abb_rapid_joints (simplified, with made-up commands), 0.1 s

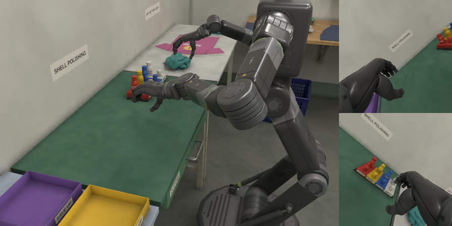R joints -1 45 1 123 33 -63 20, 440 -324 971, 25 3 -97, 96 8 26, 70, tips 15 4 124, 21 89 125, 4 89 126, -13 90 122, -27 92 108. L joints 22 76 -52 130 -8 -38 80, 424 255 982, 47 -12 -87, -84 22 -49, 51, tips 15 -14 124, 21 -80 126, 4 -79 126, -12 -80 121, -28 -82 109. Torso joints 381. Base. Camera 11 1246 1553, 27 -83 -50, -95 -30 -1
T_ROB_R: MoveAbsJ [-1.3,45.1,0.9,123.2,33.2,-62.9,20.2], v10, fine, tool0;
T_ROB_R: g_MoveTo 70.1;
T_ROB_R: Set_thumb [14.9,4.2,124.2];
T_ROB_R: Set_index [21.3,89.2,125.3];
T_ROB_R: Set_middle [4.3,89.4,125.6];
T_ROB_R: Set_ring [-12.6,89.7,121.7];
T_ROB_R: Set_little [-27.4,91.6,108.4];
T_ROB_L: MoveAbsJ [21.9,76.2,-52.4,130.4,-7.8,-37.7,80.2], v10, fine, tool0;
T_ROB_L: g_MoveTo 50.9;
T_ROB_L: Set_thumb [15.1,-13.8,124.4];
T_ROB_L: Set_index [21.1,-80.0,125.9];
T_ROB_L: Set_middle [4.0,-79.5,125.6];
T_ROB_L: Set_ring [-12.3,-80.2,121.4];
T_ROB_L: Set_little [-27.7,-81.8,109.0];
Set_torso [381.4];
Set_base [0.0,0.0,0.0];

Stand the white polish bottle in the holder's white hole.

Stop;
